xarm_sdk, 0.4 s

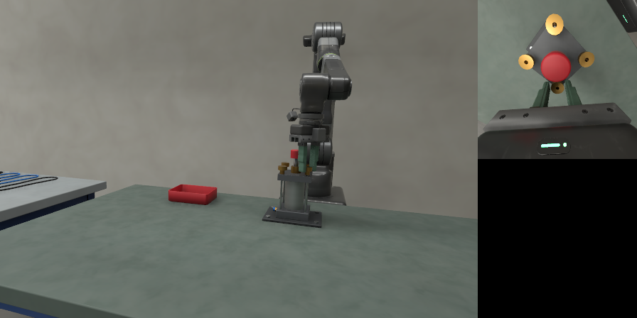R 454 -9 166, 0 0 -100, -75 67 0, 30. Base. Camera 1301 32 300, -95 -28 -14, -28 96 3
arm.set_servo_cartesian([454.3, -9.1, 165.8, 180.0, -0.1, -131.7])
arm.set_gripper_position(235)
base.move(0.0, 0.0, 0.0)

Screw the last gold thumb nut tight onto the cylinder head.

arm.set_servo_cartesian([454.8, -8.9, 165.9, 179.9, -0.1, -76.2])
base.move(-0.2, -0.2, 0.0)
